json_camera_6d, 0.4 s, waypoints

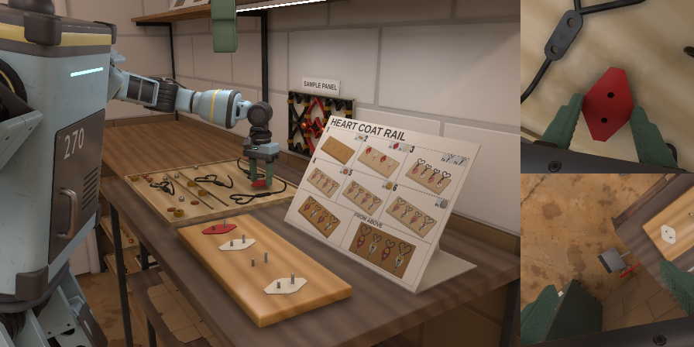R -36 -143 477, 2 96 29, -4 -29 96, 110. L 4 20 1411, 2 96 29, -76 -17 62, 52. Base. Camera 457, -2 -96 -29
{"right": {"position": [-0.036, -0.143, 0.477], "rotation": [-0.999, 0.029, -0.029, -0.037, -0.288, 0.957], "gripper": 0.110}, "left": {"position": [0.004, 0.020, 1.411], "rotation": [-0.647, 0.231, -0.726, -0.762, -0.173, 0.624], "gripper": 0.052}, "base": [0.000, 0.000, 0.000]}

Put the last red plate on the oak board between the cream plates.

{"right": {"position": [-0.036, -0.143, 0.477], "rotation": [-0.999, 0.029, -0.029, -0.037, -0.288, 0.957], "gripper": 0.110}, "left": {"position": [0.007, 0.053, 1.250], "rotation": [-0.740, 0.204, -0.641, -0.673, -0.204, 0.711], "gripper": 0.041}, "base": [0.000, 0.000, 0.000]}
